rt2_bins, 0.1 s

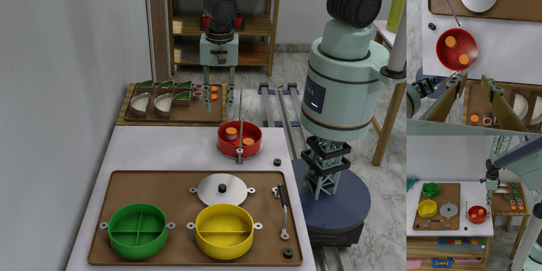R 574 50 116, 0 2 -100, 89 -45 -1, 46. Base. Camera 1088 1148 867, -31 -75 -59, -92 38 0

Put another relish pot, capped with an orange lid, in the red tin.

0 122 111 127 129 128 107 189 128 128 128
